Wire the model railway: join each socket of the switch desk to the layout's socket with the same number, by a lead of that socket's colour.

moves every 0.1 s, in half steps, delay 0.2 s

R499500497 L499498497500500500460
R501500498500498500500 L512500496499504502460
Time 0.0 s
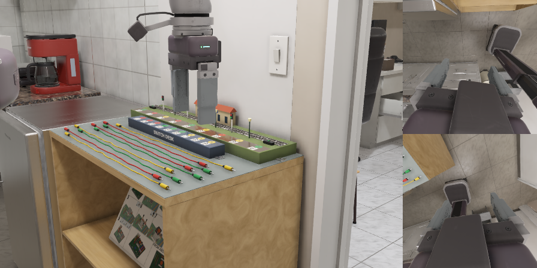C516 R495543423499600499542500409094e455430416 L332522575500600501543501410094e354420526

R503500499497494501460 L529500493496512502460
R508500498496486502460 L559504491493524507467
R513502499492478504460 L591508486489538512500
R520504499489472505467 L612514483490548515500
R526508501487466506500 L620520482491554513500
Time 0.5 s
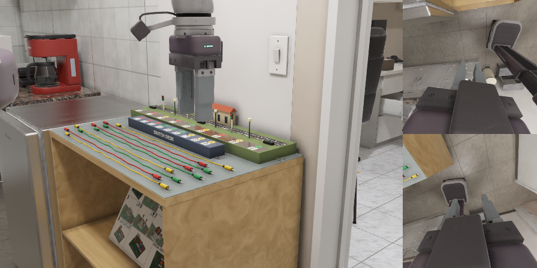C516 R497543424498600496551498414043e456431417 L344523574494600496527498404021e360419526

R528510502485462504500 L618524482494556513500
R528512502485460504500 L615528483497556512500
R529514500484460506500 L615530483499556512500
R531518501482462505500 L618532482499556512500
R532520502482462505500 L619536480502556511500
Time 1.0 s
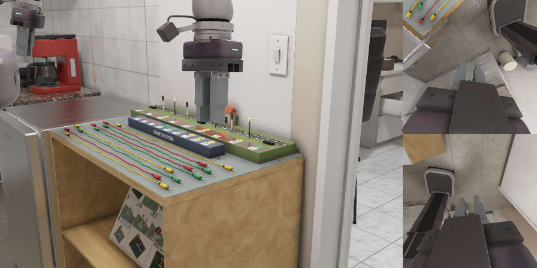C516 R504546424496598482577491437021e463437422 L375530570478598499478494403021e377421527

R534522503482462505500 L620538482505554511500
R532524502482462505500 L620538482506550509500
R532524502483462503500 L620540482506546509500
R534526503482462502500 L619542480509540508500
R534528503481462504500 L619542480510536507500
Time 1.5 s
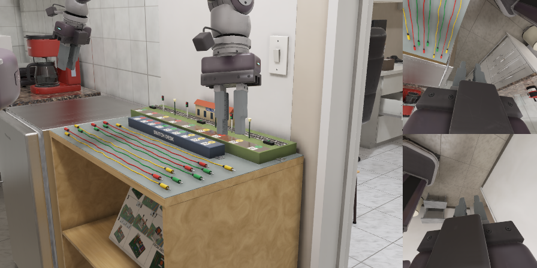C516 R514552425500594466594488469021e469447429 L407540565469594515437492422021e399428527

R536532504478460504500 L616542481511532505500
R536534504476458503500 L617546479513530506500
R536534504474456502500 L617548479514528504500
R536534504473456504500 L617548479515524503500
R533536505472456503500 L614548480518520502500
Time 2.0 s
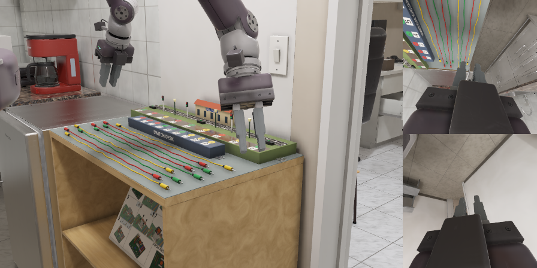C516 R524561426512585449599491508021e474460437 L438552560469589534418493443021e422442521

R528536504473460501500 L607550480518518502500
R522532503478466500500 L595550484517514499500
R518528502483474501500 L581546487516510498500
R512522501488482499500 L556538492511508498500
R506516499 L535528494
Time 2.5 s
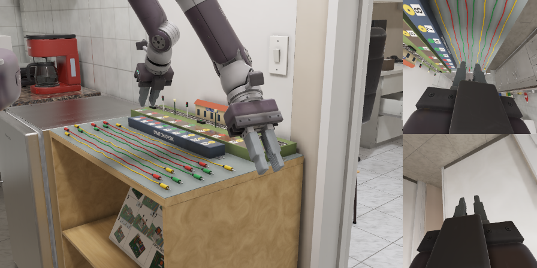C516 R532570428528574439591499541021e476474443 L465564555472582550411498454021e439463513

R501506498498496499500 L516514498
R498500499
L497500501
L497500501500500500500
hold
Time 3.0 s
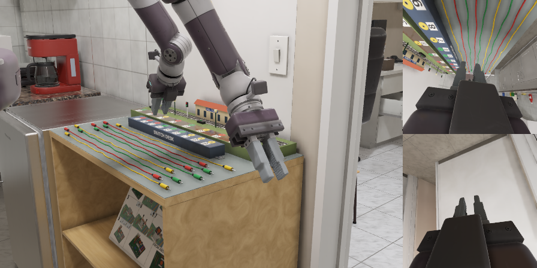C516 R533572427531572438589500545021e476477444 L469568554474581553410500456021e441469512

hold
hold
hold
R496496499 L496496499
hold
hold
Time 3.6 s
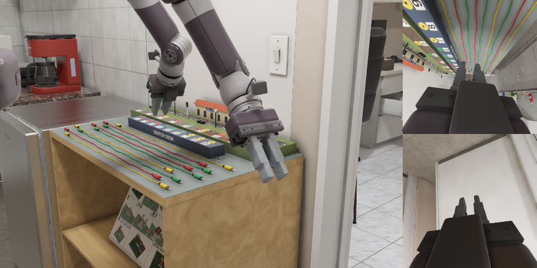C516 R533572427531572438589500545021e476477444 L469568554474581553410500456021e441469512

hold
B501503501
B503512505
B506524511
R496496507 B509537516
B512547521
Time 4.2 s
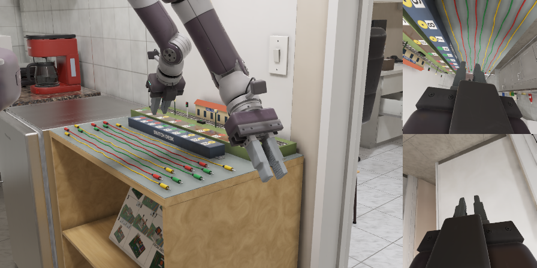C516 R532573431531572439589500546021e475477450 L468568557473580553411500455021e439469517

B513555524
B514560527
B515564528
B516564529
B515562528
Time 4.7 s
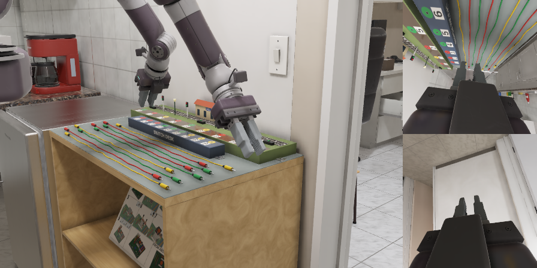C516 R526572473537572441585500553021e467476488 L452568593469581550415500447021e426469552

B514557526
B512551522
B510542519
B507530514
B505518509
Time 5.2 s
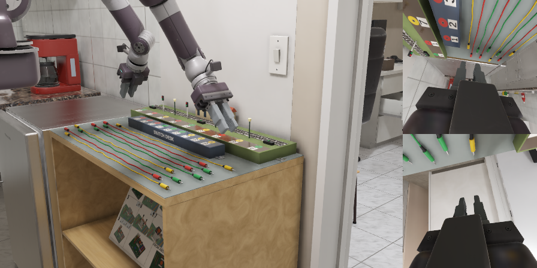C516 R516572517542572444580500561021e456476524 L430569630465581547420500440021e409468584

hold
hold
hold
hold
hold
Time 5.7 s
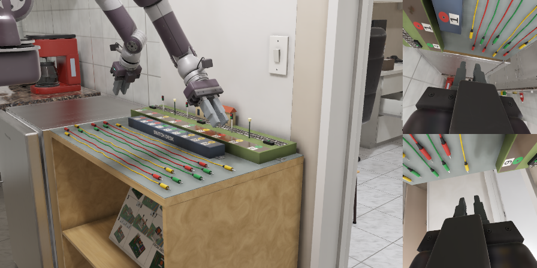C516 R513572526543572446578500562021e455476530 L425568637463581546421500438021e406469589

hold
R497504501e502510501 L497506501e502510501
R499518497e502524501 L499518497e502524501
R498536496e502540501 L499534497e502540501
R498548496e502552501 L498548499e502552501
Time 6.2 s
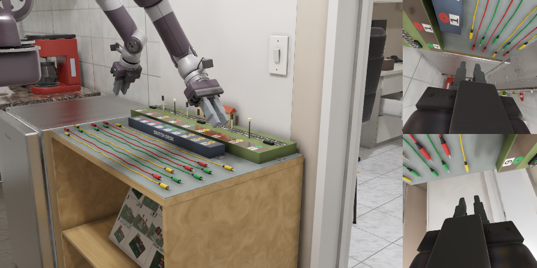C516 R513573526543572446578500562021e455478530 L425569637463581546422500438021e406471590

R498552499e502556501 L498552499e502554501
R497548501e502554501 L498548499e502550501
R497540501e500548500 L498540499e500546500
R498536499e500542500 L498536499e500542500
R497528498e500534500 L498526499e500534500
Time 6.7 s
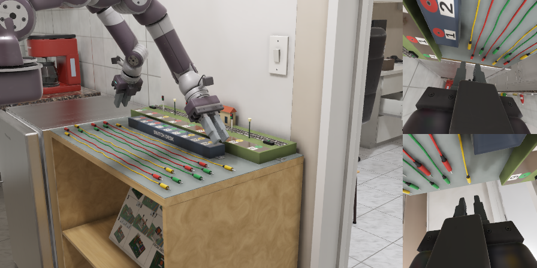C516 R513586526543572446578500562021e455491531 L425582637463581546421500438021e407483590

Re500520500 L497512498e497520501
R498502499
hold
hold
hold
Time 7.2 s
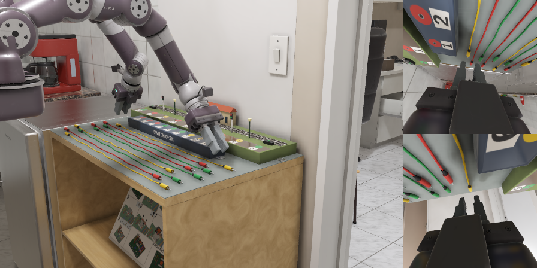C516 R513591526543572446578500562021e454495530 L425587637463581546421500438021e406487590

R498498499 L494506508495500497500
L489514517489500491500
L482522527481500485500
L478528533474500481500
L478530536474498478500
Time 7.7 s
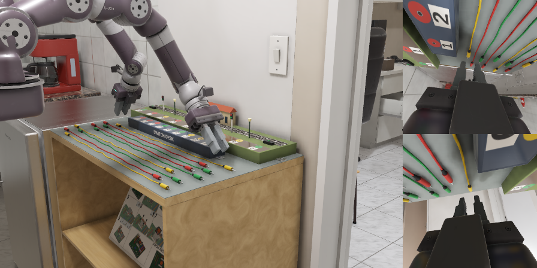C516 R513591526543572446578500562021e454495530 L424589639467585542421500438021e404487594

L481532533477498480500
L486532522486500486500
L492530509493502493500
L497522501
L499512497500500500479
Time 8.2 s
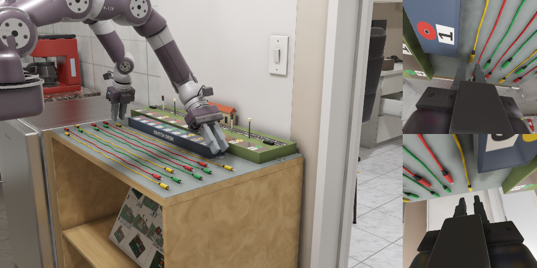C516 R513591526543572446578500562021e454495530 L420598647480595525422500438021e397490605

L499506497
L498500499
hold
R499498502 L497500501
R493500510502500501500 L493500510500502500500
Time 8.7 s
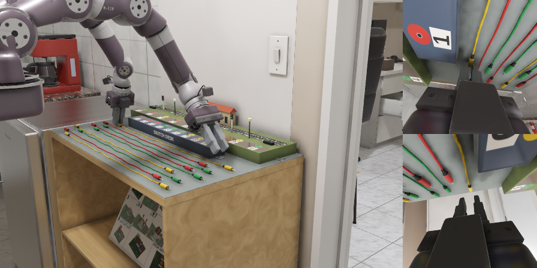C516 R513591526543572446578500562021e454495530 L420600647481595524421500438010e398491605

R488500518503500502500 L489500524500506500500
R483500525503500502500 L486500532500508500500
R481498528503500502500 L484500535501508498500
R482500527505500503500 L485500533501508498500
R486500522 L487500527500508500511
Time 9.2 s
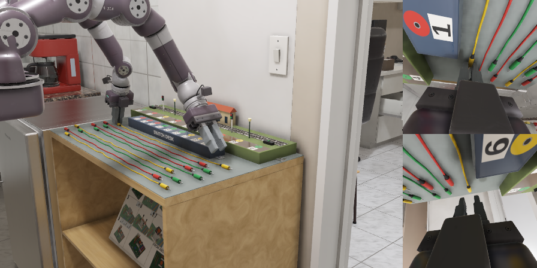C516 R511591530542574447578500562021e453495533 L418600652482595525419500441010e395492608

R491500511 L492498516
L497496505
R498498499502500501500 L499484497
R499498497 L501472496503500499500
L505464489510500507500
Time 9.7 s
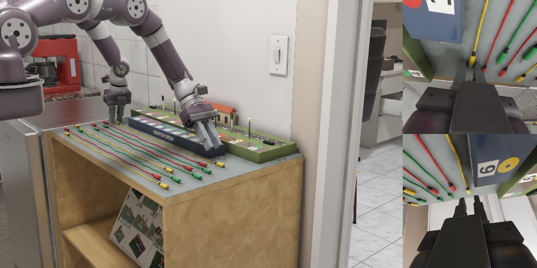C516 R509591535541575448578500562021e452495534 L416600658483595525417499445021e393492610

L511466481522500514500
L520472470535500523500
L524480463542500528500
L523484465540500527500
L519486474532500521500
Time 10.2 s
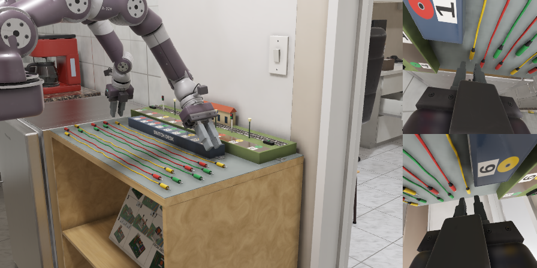C516 R509591535541576449578500562021e452495534 L419593653472586542417500445021e401490600

L510492485518500512500
hold
hold
hold
hold
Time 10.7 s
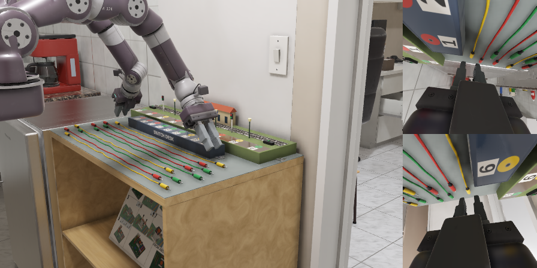C516 R509591534541576449578500562021e452495534 L423591648462573557417500445021e406495593

hold
hold
R499498497 L497500498
hold
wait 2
R504508493497500498500 L496506502498500499500
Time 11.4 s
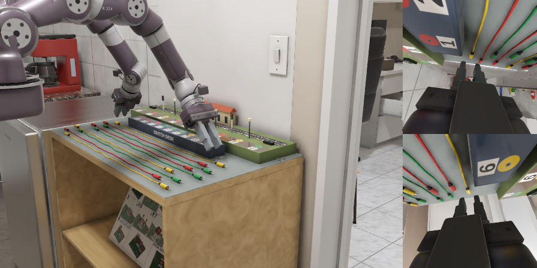C516 R509591534541576449578500562021e452495534 L422591648462573557417500445021e406495593

R510518485495500497500 L493516507497500498500
R514526478493500496500 L490528515495500497500
R517532475493498493500 L489534517
R513530480494498494500 L489530512
R506522487 L491522506498500499500
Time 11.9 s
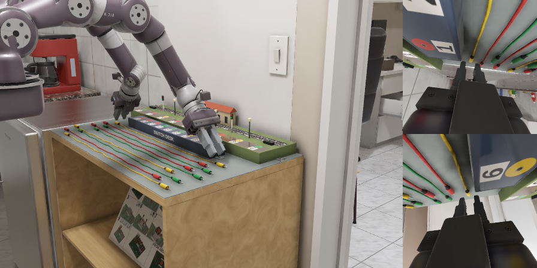C516 R512597531543572446578500563021e454502533 L421596651463575555417500445021e405499596

R502512494 L496512502
R499508497 L497508501
hold
hold
R498502499 L498502499
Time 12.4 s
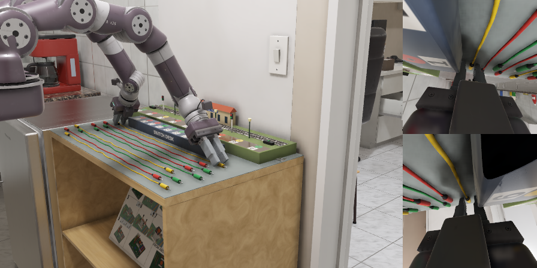C516 R513601529544571445578500563021e454506533 L420600652463576554417500445021e405502597

R498504499
L498504499
L498504499500500500500
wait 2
R498504499500500500479 L498504499500500500479
hold
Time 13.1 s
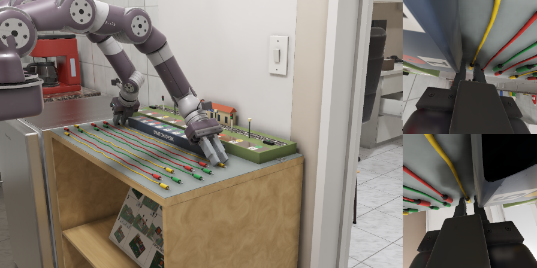C516 R513601529545570445578500563021e454507533 L420600652464575555417500445021e405503597

hold
hold
R499494502 L498494496
R497478505503500499500 L502478494498498499500
R489450512509504494500 L509450489504494491500
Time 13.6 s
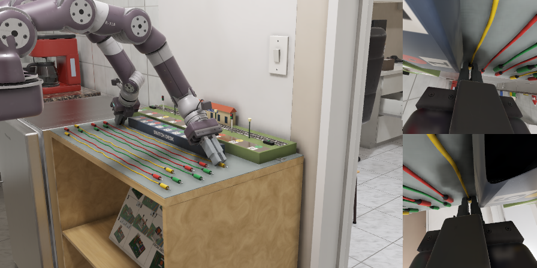C516 R513601529545570444578500563010e454506533 L420600652464575555417501445009e405503597

R481422521517510485500 L516420484510488478500
R474408528531516475500 L522404481516478465500
R472408532544522467500 L529404481519470450500
R472416539553528463500 L535416483521464440500
R472424546559530465500 L540426486519462436500
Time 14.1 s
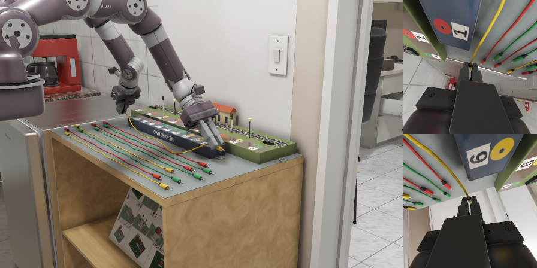C516 R510585535551573453581479555010e448485532 L425584649472577557426521436009e402483592

R472432553564530468500 L545436489514462435500
R472442553567528472500 L549446492510462435500
R472452556568528478500 L552454494508462433500
R473462559569528483500 L554464495504462433500
R473474562569528490500 L554474495499462432500
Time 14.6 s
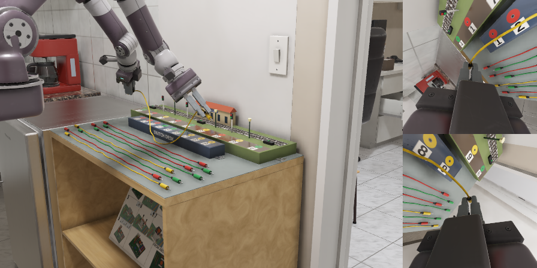C516 R503567548564574480577436509010e436469527 L437567646498578563476561424009e396471586

R475484563568530495500 L555484496495462432500
R475494563570530499500 L557496497492462432500
R476504558570530503500e487510491 L555506496489462433500e500528500
R477514557570532510500 L553516497485462432500
R479524553568534514500 L548526496482462433500
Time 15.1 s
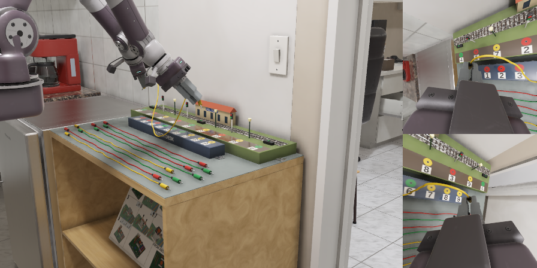C516 R496563564568573508566444449010e429468524 L452562645522574564540553425009e394474584

R482536548564534516500 L543538497481466439500
R483548539555532518500 L537548498481470446500
R487556530542524513500 L529558500484478458500
R493564522528514509500 L520564499492486473500
R494558513514506504500 L510558499496494488500
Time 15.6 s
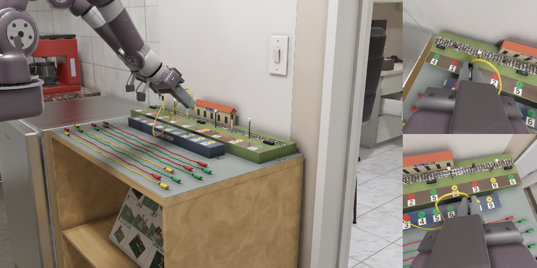C516 R491573577564572528548491413010e426482523 L464572645540568562579509439009e393490584

R497544505 L503542499499498494500
R497524501 L498524499
R498508499e499518497 L497510498e502510501
hold
hold
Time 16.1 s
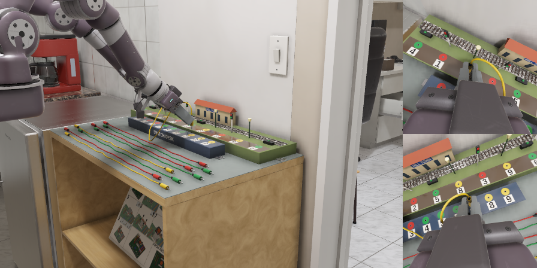C516 R491584580563571531544500410010e426492524 L466583645543566562582499443009e393501584

R499498497
hold
hold
L500498500
hold
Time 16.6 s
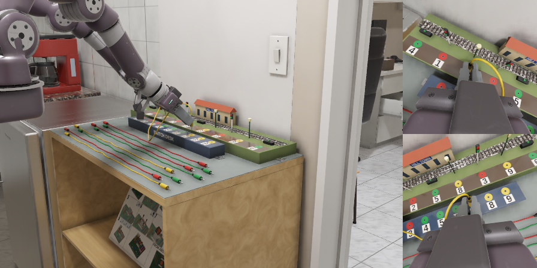C516 R491584580563571531545500410010e426492523 L466583645543566562582500443009e394501584

hold
hold
hold
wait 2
R497504498 L500500500
R497510498 L500504500
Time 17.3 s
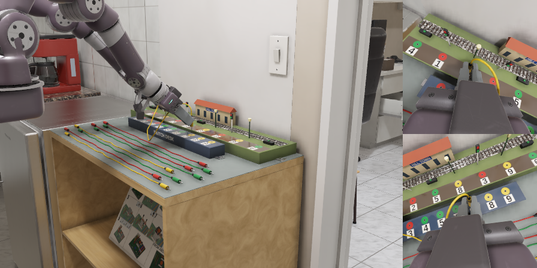C516 R491584580563571531545500410010e426492523 L466583645543566562582500443009e394501584

R498512496 L500508500
R498512496 L498508499
R498510499 L498506499
R498508499 L497506498
R498508499 L498506499
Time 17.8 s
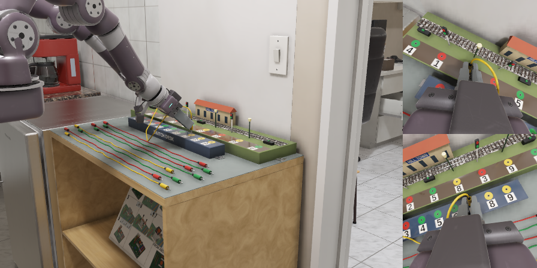C516 R490588579563571531544500410010e426495524 L466586646543566562582500443009e394503585

R499506497 L498506499
hold
hold
hold
R498510499 L497508498
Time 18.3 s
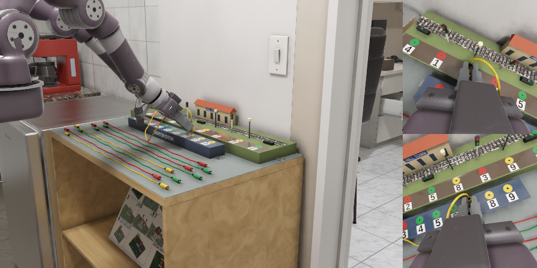C516 R490589579564570532545500410009e426497524 L466587646543565562582500443009e394504585

R498518496499500502500 L497514498499500502500
R498522496 L497520498
R498524496499500504500 L497522498496500502500
R496526495497500505500 L497524498
R496528495496500507500 L497524498495500504500
R496528495
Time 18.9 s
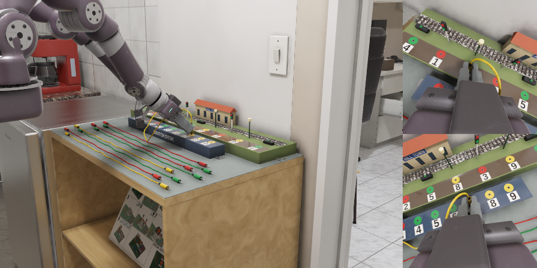C516 R491591579564570532544500410010e427499524 L466589645543565562582500443009e395507585

L497520498
hold
hold
R498514496498500503500 L497514498496500502500
R499508497499500502500 L498508499499500502500
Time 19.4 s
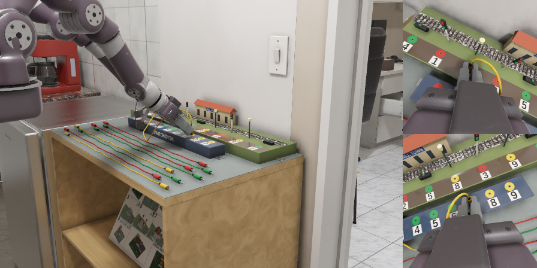C516 R490592579564570532544500410010e427500524 L466589646543565562582500443009e395507585

R498502499 L498502499
R498498499498500503512 L498496499499500502512
R498496499
hold
hold
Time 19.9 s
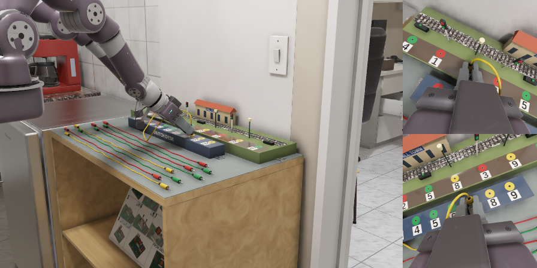C516 R491592579563571531544500410021e427499524 L466589646543566562582500443021e395506585

R496496495 L497494498
R491484492 L491482492
R484466487498498499500 L482468483502502501500
R478444476492494494500 L467446473504506508500
R472430462482488491500 L455434470509512518500
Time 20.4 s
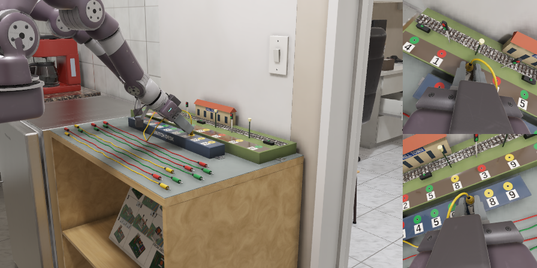C516 R489588578563571531545499411021e425495522 L465586644543565562582501443021e393503583

R476434457468480486500 L447436475517520533500
R486448457457472481500 L445450482522526546500
R494462458447468479500 L446462491524530554500
R500470457443468481500 L447472496523532559500
R503476456440472486500 L445478500522530560500
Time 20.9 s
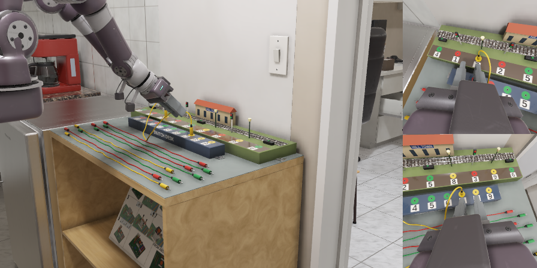C516 R484574568567570523560467427021e421479519 L452572639534568565564534431021e388484579

R504478455438472488500 L442480500519528561500
R505486453438474492500 L444486501516528563500
R509490453436476496500 L445492504512528565500
R511496455435476500500 L446498505506526567500
R513502458436476506500 L447502508502526566500
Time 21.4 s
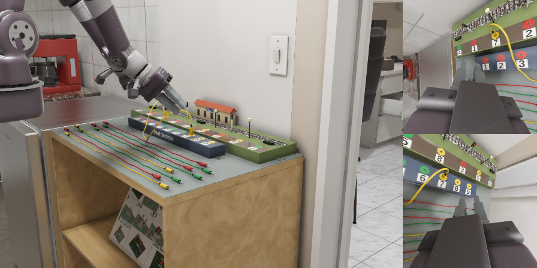C516 R486569557570572502569433472021e423470523 L438568639514570570515568428021e390474580

R513508458436478513500 L448508509499526567500
R515512459437480518500 L450512510495524566500
R515518462440480522500 L455518511490524565500
R516524465442478526500 L458524513486524565500
R517530468442478533500 L461530515480524563500
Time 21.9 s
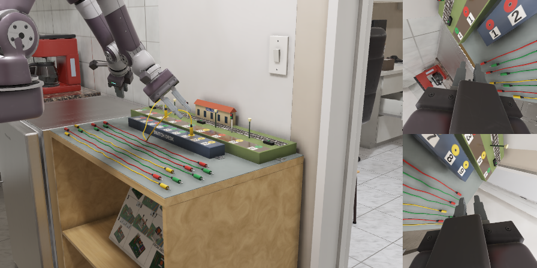C516 R490571546563574475578442524021e430471530 L425571642488573567459558430021e395473584

R518534469446478538500 L464534514475524563500
R519542472452480540500 L467540514474524557500
R518548473460480538500 L471548514474522550500
R517554475472486527500 L476554515480514534500
R513556477484490516500e531556511 L477556513487508520500
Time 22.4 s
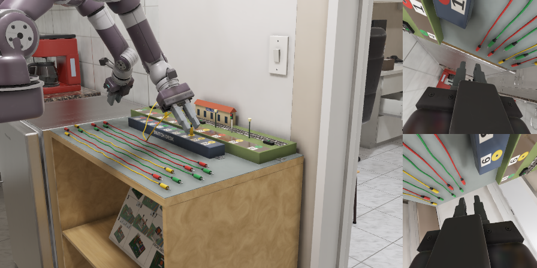C516 R495581539544575450582489557021e441483536 L416581646462573557425511435021e401485591

R508546484493494507500e523540506 L483546508494506508500
R505530489 L489530505
R502516494 L494514501
hold
L498498499
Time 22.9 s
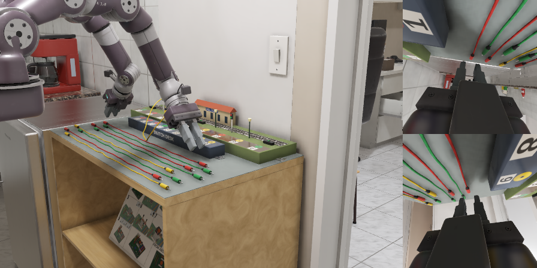C516 R497592535540574446580500561021e446493537 L413592649457572554421500438021e403494595

hold
R499498497 L497500501
R503506492498500499500 L492506504502500501500
R507516486497502498500 L488514511
R512526479495500497500 L481524518503502502500
R516532477494500494500 L477530523505502503500
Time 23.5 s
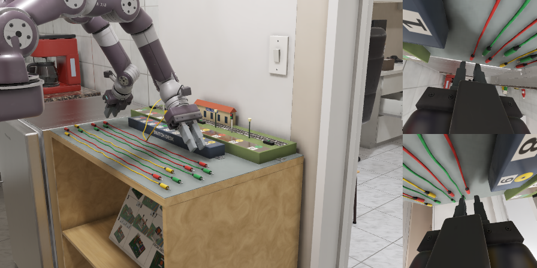C516 R498593534541574446580500561021e447495537 L412593650457572555421500438021e402496596

R512530482 L482528519
R506522487 L489522509
R503514492 L496516502
R499508497 L498508499
L498504499
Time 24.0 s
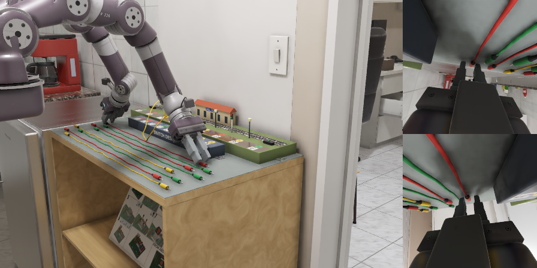C516 R501601530543571443580500560021e449502536 L408600654456570557421500439021e402503599

hold
hold
R498504499500500500479 L498504499500502500479
hold
L497504498497500501500
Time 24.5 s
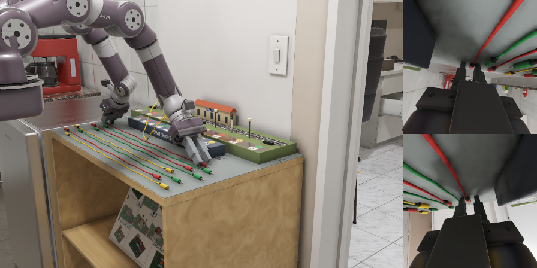C516 R501601530543570443580500560022e449503536 L408600655456569557421501439017e402503599

hold
R500494500 L498496496
R498478506503500499500 L501480491501498498500
R496450514509504494500 L510450485504494491500
R491420521519512486500 L518418476510490478500
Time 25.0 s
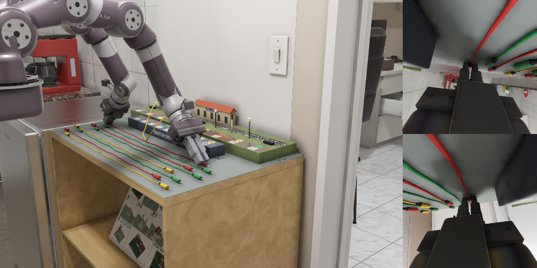C516 R501600530543570443580500560010e449501536 L408600654456570557421500439009e402502598

R492404526533520476500 L525404469517482463500
R495406533544526469500 L533404464522476449500
R501416539554532466500 L542414463521472440500
R506426545557536468500 L548424464518470433500
R511436548559536472500 L553436463514470432500
